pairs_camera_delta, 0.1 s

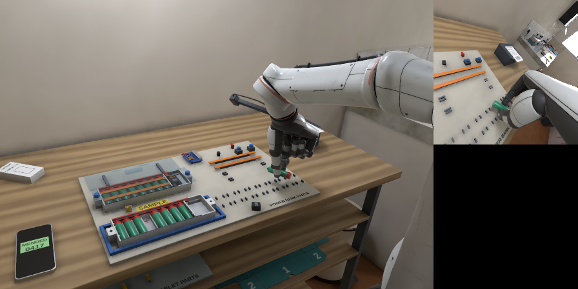R 177 66 948, -5 91 40, 58 -30 76, 1, tips 22 51 177, 23 84 178, 9 63 90, -15 60 80, -31 59 72. Base. Camera 1360, 4 -89 -45

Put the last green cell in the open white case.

position x=-36 y=+5 z=-22 rotation rx=+0.7 ry=-15.2 rz=-7.6 grip=-1 thumb thumb_x=+1 thumb_y=+9 thumb_z=-3 index index_x=+1 index_y=-10 index_z=-3 middle middle_x=+0 middle_y=+0 middle_z=+0 ring ring_x=+0 ring_y=+0 ring_z=+0 little little_x=+1 little_y=+0 little_z=+0 | base forward=+0 left=+0 turn_left=+0.0
